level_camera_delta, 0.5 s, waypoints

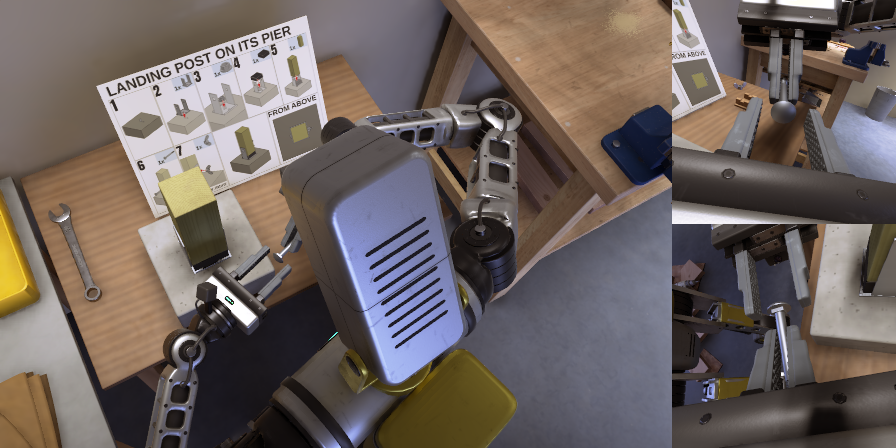R -6 978 429, -39 70 -61, -75 15 64, 8. L -35 983 393, 66 2 75, 75 1 -66, 42. Base. Camera 1914, 7 90 43, 100 -7 0

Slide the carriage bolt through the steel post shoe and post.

R500500500500500500492 L500500500500500501458 B500500500
